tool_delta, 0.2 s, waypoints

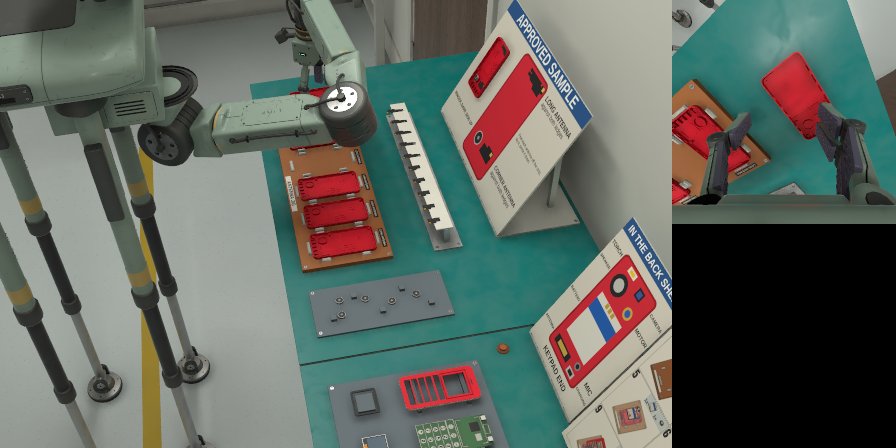R -109 1153 1632, 0 100 0, 42 0 91, 82. Base. Camera 1203, -4 70 72, 100 5 0

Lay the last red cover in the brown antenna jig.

R504509501500500481500 B500500500
